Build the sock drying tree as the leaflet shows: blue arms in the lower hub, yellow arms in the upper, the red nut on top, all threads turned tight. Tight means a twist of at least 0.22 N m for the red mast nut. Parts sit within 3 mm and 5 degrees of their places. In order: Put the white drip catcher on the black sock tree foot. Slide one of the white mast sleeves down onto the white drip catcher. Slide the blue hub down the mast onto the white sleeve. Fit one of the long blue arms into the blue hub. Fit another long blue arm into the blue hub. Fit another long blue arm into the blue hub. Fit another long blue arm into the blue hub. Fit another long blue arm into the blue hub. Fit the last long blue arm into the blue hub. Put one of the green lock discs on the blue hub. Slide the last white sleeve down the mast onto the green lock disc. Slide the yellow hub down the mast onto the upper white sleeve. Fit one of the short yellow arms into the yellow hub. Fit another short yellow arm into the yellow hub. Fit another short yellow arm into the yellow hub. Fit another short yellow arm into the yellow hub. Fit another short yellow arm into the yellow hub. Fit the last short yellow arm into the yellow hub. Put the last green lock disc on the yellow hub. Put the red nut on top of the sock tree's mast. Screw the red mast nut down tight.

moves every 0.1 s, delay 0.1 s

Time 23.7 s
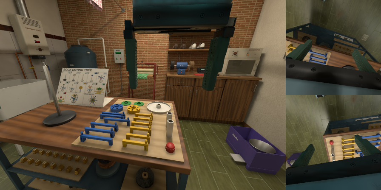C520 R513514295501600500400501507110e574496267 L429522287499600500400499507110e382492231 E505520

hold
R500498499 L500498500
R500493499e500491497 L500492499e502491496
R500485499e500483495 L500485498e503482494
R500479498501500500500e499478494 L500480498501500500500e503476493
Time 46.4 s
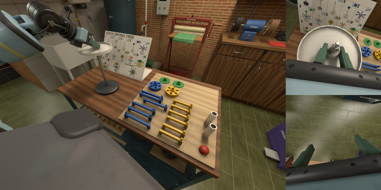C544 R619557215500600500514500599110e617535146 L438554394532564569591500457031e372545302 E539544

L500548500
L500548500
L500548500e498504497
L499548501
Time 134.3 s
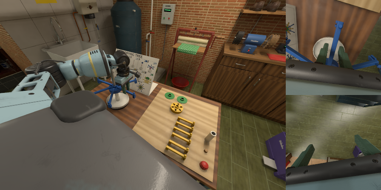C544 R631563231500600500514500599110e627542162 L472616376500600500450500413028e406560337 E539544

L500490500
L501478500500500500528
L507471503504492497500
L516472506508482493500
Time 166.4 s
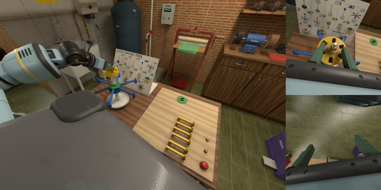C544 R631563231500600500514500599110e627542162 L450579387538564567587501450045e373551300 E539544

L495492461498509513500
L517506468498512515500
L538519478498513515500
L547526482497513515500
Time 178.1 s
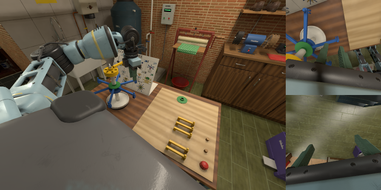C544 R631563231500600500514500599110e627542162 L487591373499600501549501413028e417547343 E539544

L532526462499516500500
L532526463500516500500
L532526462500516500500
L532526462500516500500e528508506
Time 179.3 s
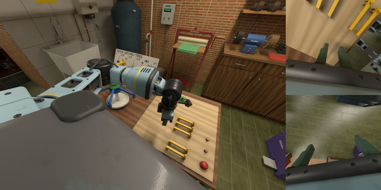C544 R631563231500600500514500599110e627542162 L531626323499600500474500403028e462564347 E539544

L532524463500516499500
L528521467500514499500
L521515475500510500500
L512508486500506500500
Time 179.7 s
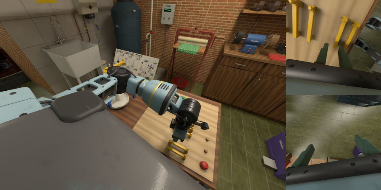C544 R631563231500600500514500599110e627542162 L544636308499600500454500411028e478570341 E539544

L504503495
hold
L500500500
hold
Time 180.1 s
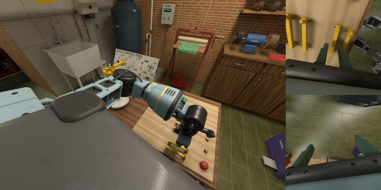C544 R631563231500600500514500599110e627542162 L546637306499600500451500413028e479570341 E539544

L500507500500501499500
L500518500
L500524500
L501523499499500499500
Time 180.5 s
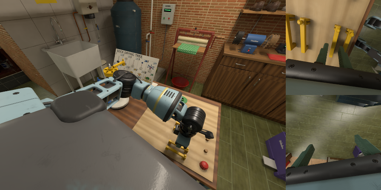C544 R631563231500600500514500599110e627542162 L546642305500600500450500413028e479573340 E539544

L500516499
hold
L500501500
L500500500500500500472
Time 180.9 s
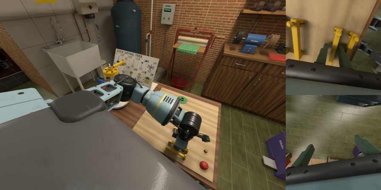C544 R631563231500600500514500599110e627542162 L546648305500600500450500413028e479576339 E539544

hold
hold
hold
hold
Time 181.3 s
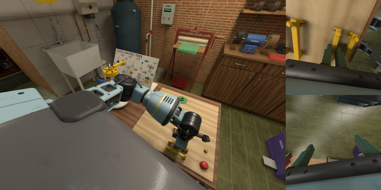C544 R631563231500600500514500599110e627542162 L546648305500600500450500413011e479576339 E539544

hold
L500487500
L500473500500498500500
L498459501500491500500
L495452504500483501500e495475509
L488451512500478501500
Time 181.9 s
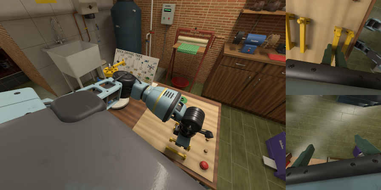C544 R631563231500600500514500599110e627542162 L546637305501600500455500411011e478571341 E539544

L479456520500476501500
L472463527499477500500
L468468531499479500500
L467470533500479501500
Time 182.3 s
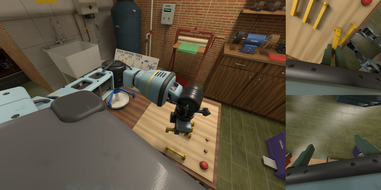C544 R631563231500600500514500599110e627542162 L536617315501600499491500400011e463560347 E539544

L466471533500479501500
L466472533500479501500
L466472534500479500500
L466472535500479500500e459484498
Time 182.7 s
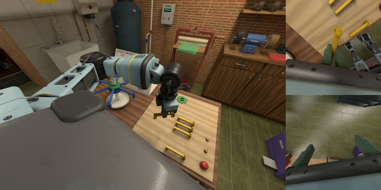C544 R631563231500600500514500599110e627542162 L523605327500600500519500402011e449555349 E539544

L466474534500479501500e461484496
L466474534500479501500
L465475535500479500500
L464476536500478500500
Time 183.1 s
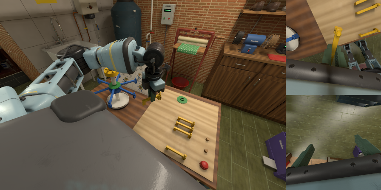C544 R631563231500600500514500599110e627542162 L508594342500600500549500413011e432549347 E539544

L464476535500478500500
L464477535500478501500
L464477536500478501500
L464479537500478500500
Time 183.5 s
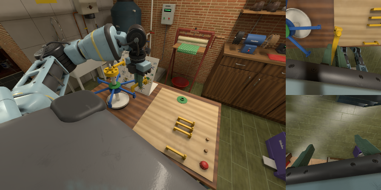C544 R631563231500600500514500599110e627542162 L492584357501600500574499433011e418546343 E539544

L464480536500478500500
L463480536500477501500
L463481537501477501500
L463482537501477500500
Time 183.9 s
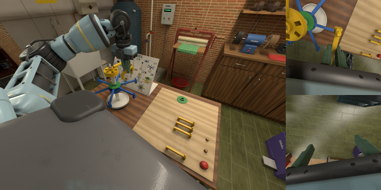C544 R631563231500600500514500599110e627542162 L476575372500600499592499462011e411545340 E539544

L463483537500478500500e495492497
L462484538500477501500
L462485538501477501500
L462486538501477500500
